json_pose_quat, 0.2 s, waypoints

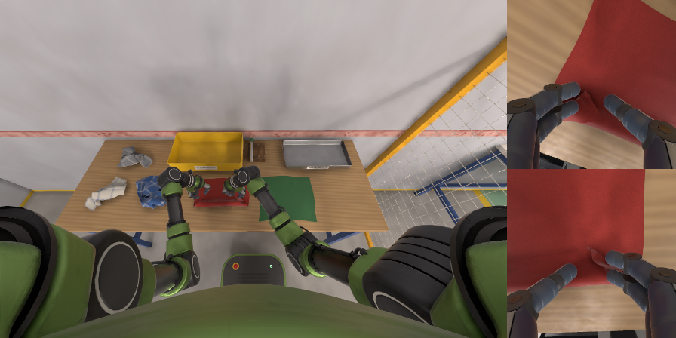R 456 97 58, 4 3 -100, 0 -100 -3, 31, tips 0 -25 146, 12 24 147, -12 24 147. L 462 276 55, 1 1 -100, 39 -92 0, 26, tips 0 22 146, 12 -21 147, -12 -21 147. Base. Head 0 58. Camera 102 1 882, 53 0 -85, 0 -100 0
{"right": {"position": [0.456, 0.097, 0.058], "rotation": [0.016, -1.000, 0.002, -0.021], "gripper": 0.031, "thumb": [0.000, -0.025, 0.146], "index": [0.012, 0.024, 0.147], "middle": [-0.012, 0.024, 0.147]}, "left": {"position": [0.462, 0.276, 0.055], "rotation": [0.003, -0.980, -0.200, -0.004], "gripper": 0.026, "thumb": [0.000, 0.022, 0.146], "index": [0.012, -0.021, 0.147], "middle": [-0.012, -0.021, 0.147]}, "base": [0.000, 0.000, 0.000], "head": [-0.001, 1.014]}

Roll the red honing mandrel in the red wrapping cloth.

{"right": {"position": [0.454, 0.106, 0.061], "rotation": [0.026, -0.995, -0.086, -0.036], "gripper": 0.034, "thumb": [0.000, -0.027, 0.146], "index": [0.012, 0.026, 0.147], "middle": [-0.012, 0.025, 0.147]}, "left": {"position": [0.464, 0.282, 0.060], "rotation": [-0.008, -0.983, -0.183, -0.019], "thumb": [0.000, 0.021, 0.146], "index": [0.012, -0.020, 0.147]}}
